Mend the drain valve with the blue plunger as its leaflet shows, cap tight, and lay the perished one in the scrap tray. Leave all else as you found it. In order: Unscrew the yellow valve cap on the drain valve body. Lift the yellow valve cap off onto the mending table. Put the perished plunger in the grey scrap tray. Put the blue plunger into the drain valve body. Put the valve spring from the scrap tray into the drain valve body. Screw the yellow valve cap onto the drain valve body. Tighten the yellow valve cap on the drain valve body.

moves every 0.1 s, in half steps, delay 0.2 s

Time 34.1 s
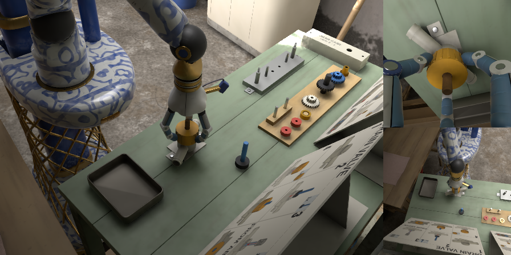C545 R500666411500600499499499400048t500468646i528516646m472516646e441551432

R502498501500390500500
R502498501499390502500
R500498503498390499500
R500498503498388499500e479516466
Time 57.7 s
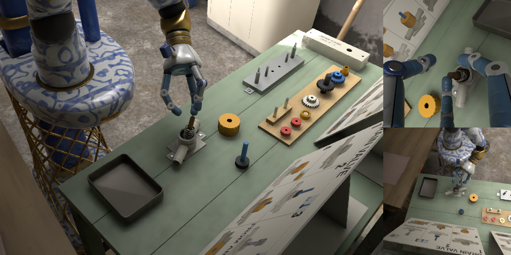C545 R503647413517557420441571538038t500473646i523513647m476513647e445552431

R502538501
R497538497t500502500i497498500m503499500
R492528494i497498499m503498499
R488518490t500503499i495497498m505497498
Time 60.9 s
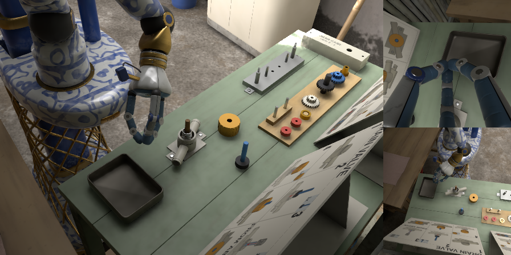C545 R477645386489563423459567561000t500494648i508505648m492505648e428547433

R478524476500510500500m505497497
R489532488500506500500
R498522496
hold
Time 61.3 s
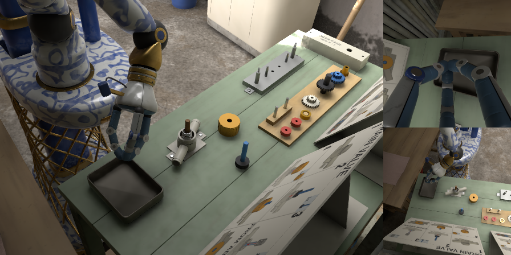C545 R469649378481563425465567565000t500495647i507505647m493505647e426549429

hold
hold
R511488512500498500500t500504498i496497498m504497498
R526476528500494500500t500497499i501500499m499500499
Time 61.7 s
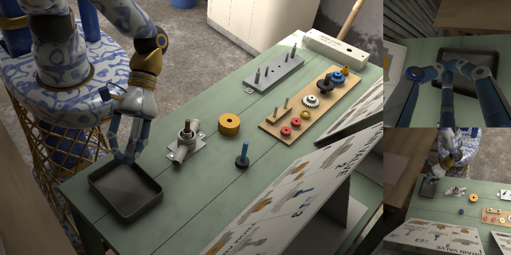C545 R469651378481563425465567565000t500495647i507505647m493505647e427550426

R541468545500486500500t500486500i510506500m490505500
R550468555500478500500t500479500i516509500m484509500e502482538
R558478565498472499500t500481500i515509500e508488528
R561490567497468500500e517496517
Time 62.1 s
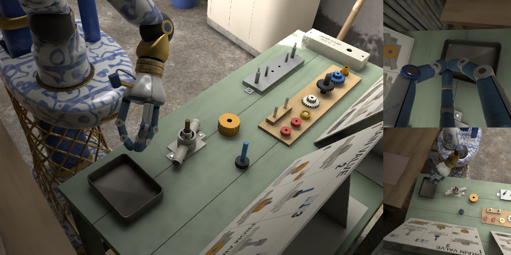C545 R476646385487563423460568562009t500488646i511507646m489507646e428548431

R563500569494468500500t500496500i504502500e527502505
R563504569494468500500e537510497
R561506564494472500500e542514491
R555506559496478499500e545516491
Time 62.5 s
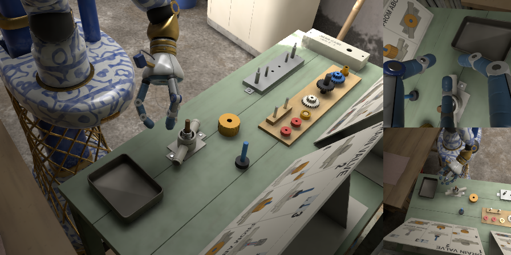C545 R490644399505560420447569549038t500472647i523514646m477514647e432547435

R543504545496486499500e541516492
R531502531498492499500
R516502516500496500500
hold
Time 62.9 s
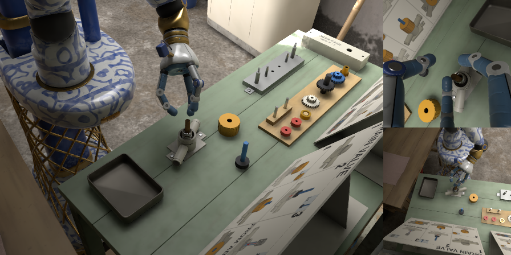C545 R501645411516557420441571539039t500472647i523514647m476514647e441550433

hold
hold
R501520498t500503500i499499500m502499500
R503540497t500504499i496497499m505497499
R503548497t500502500i498499500m502499500
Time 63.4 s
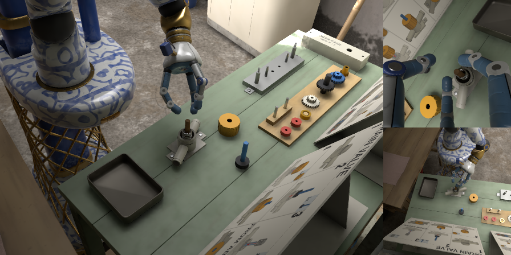C545 R502645412517557420441571538039t500472647i523514647m476514647e443551433

R501544498t500502499i498499499m502499499
R500536500t500503499i497498499m503498499
R500528500t500504500i497498500m503498500e523522482
Rm503498501e512514486
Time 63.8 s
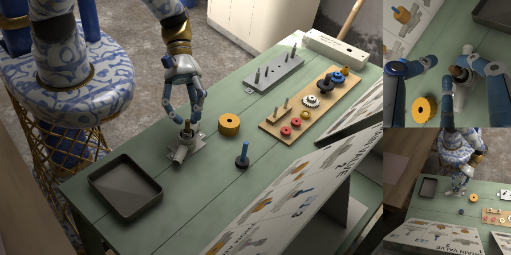C545 R503654411517557420441571538032t500475646i521512646m479512646e451557428

Rt500503501i498499501m503498501
R499500502501502498500t500504500i497498500m504498500
Rt500504501i496498501m505497500
R500500500500500500500t500505500i496498500m505497500
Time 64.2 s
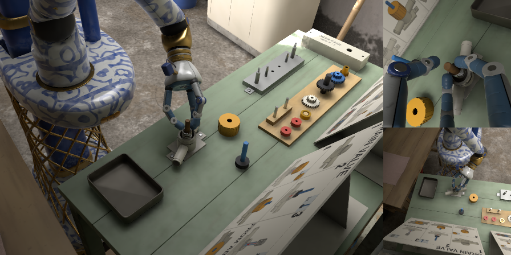C545 R503658411517557420441571538025t500479646i518510646m482510647e454560425

Rt500505500i496498500m505497500
Rt500506500i499500500m505497500
Rt500505500m506497500
Rt500505500m501500499
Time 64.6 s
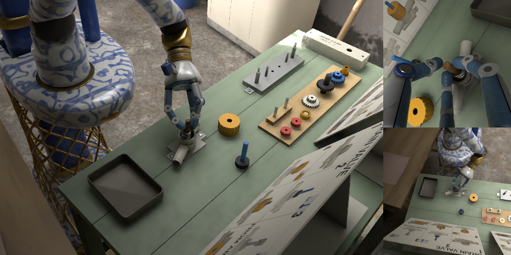C545 R503658412517557420441571539015t500485647i515509647m487507647e454560425

Rt500506500
Rt500501499i497498498m504498498
Rt500502498i493496497m508496497
R500498500
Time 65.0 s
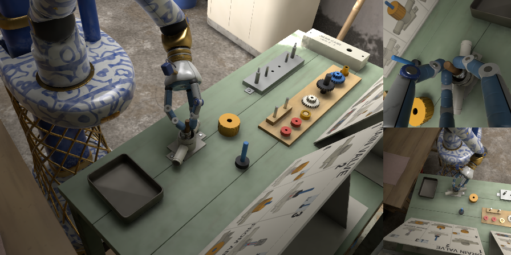C545 R503658412517557420441571539011t500490647i516509647m489506647e454560426

R500484500m506498498
R500466500i495498498
R500456500m505500498
R497456497
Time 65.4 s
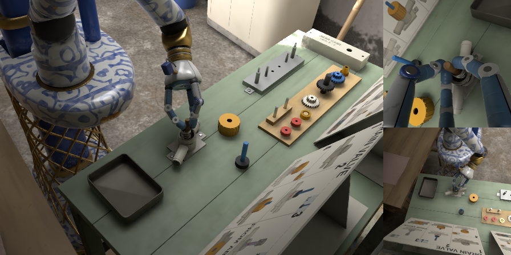C545 R503657412517557420441571539008t500490646i515508647m491504647e453559426

R491460489500502500500i495497498m506500498
R480466478501506498500
R458480457503514500500e446476512
R439492438506520500500e444482505
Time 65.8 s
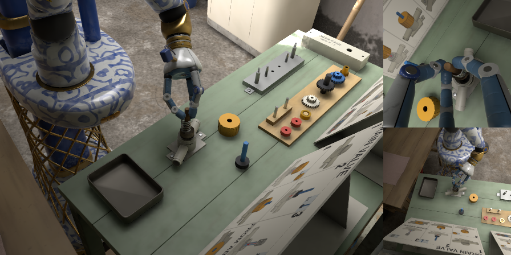C545 R502648411516558420441571539008t500491646i515508647m491504647e445552431

R431498426507528501500
R427498422507534501500
R425500421504536501500
R427500422503534500500
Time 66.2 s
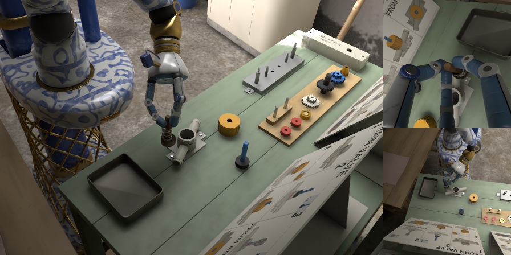C545 R490645399505561421448569550008t500491646i516508647m491504647e433548433

R436504430502528501500e475504484
R449510446500520503500e484510476
R469522466499512502500e500516466
R486530486497508500500e511520459
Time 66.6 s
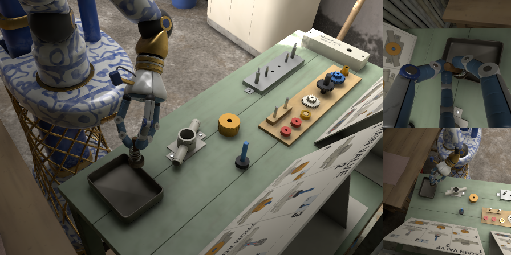C545 R474646382486563424462567563008t500491646i516508647m491504647e426547432

R495522496
hold
R499500502500500500500
R500500500
